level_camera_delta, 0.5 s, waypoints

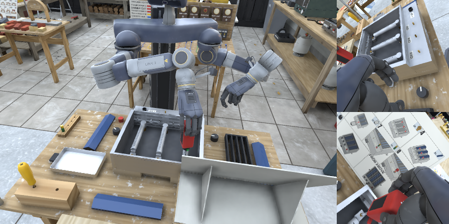R 100 493 560, -2 100 1, 23 2 -97, 36, tips 17 21 124, 21 72 125, 3 72 125, -12 73 121, -28 69 109. L 303 538 781, 0 100 0, 98 0 20, 35, tips 15 -22 124, 24 -72 125, 6 -72 125, -10 -40 66, -21 -39 59. Base. Camera 761, 2 61 79, 100 -4 0

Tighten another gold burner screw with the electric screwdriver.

R500487500500500500485t503537486i500478494m501488497r500496499l500500500 L500500500500500500501t500499500i500500500m500500500r500500500l500500499 B500500500
